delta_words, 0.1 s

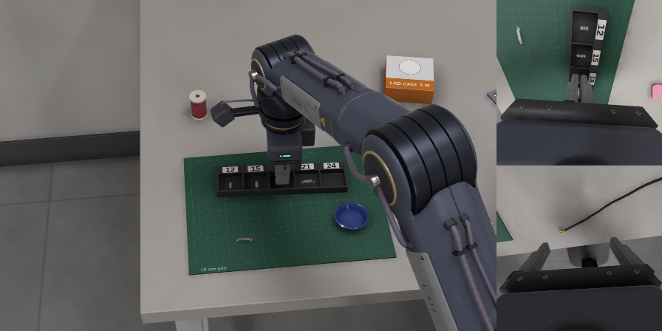R 412 854 690, 0 100 0, 100 0 3, 110. L 32 958 789, 0 100 0, -3 0 100, 4. Camera 987, -2 77 64, 100 2 0

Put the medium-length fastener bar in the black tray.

R right 0 tipaway 0 L down 9 close 3
